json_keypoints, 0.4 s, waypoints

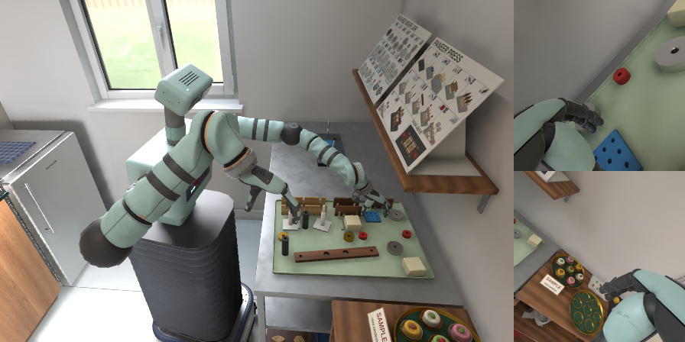R 456 -328 436, 0 0 -100, 100 0 0, 81, tips 13 -10 103, 18 89 104, 3 90 105. L 716 185 35, 0 0 -100, -97 -23 0, 70, tips 13 2 104, 20 -80 105, 5 -81 105. Base. Camera 586 -796 874, -26 78 -57, 96 29 -4
{"right": {"points": [456.1, -327.8, 555.6, 405.3, -327.8, 435.9, 505.9, -327.8, 435.4], "thumb": [12.6, -10.3, 103.3], "index": [17.8, 89.0, 104.3], "middle": [3.4, 89.6, 105.3]}, "left": {"points": [715.5, 184.6, 154.9, 671.7, 174.3, 34.9, 759.6, 195.3, 35.0], "thumb": [12.7, 2.4, 104.4], "index": [20.4, -80.3, 105.4], "middle": [5.2, -80.8, 105.4]}, "base": [0.0, 0.0, 0.000]}

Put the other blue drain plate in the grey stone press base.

{"right": {"points": [456.4, -328.0, 555.5, 405.5, -328.0, 435.7, 506.1, -328.0, 435.3]}, "left": {"points": [714.9, 184.4, 139.3, 671.1, 174.1, 19.3, 759.0, 195.1, 19.4], "thumb": [12.6, 1.6, 104.5], "index": [20.3, -80.5, 105.4], "middle": [5.4, -81.3, 105.4]}}
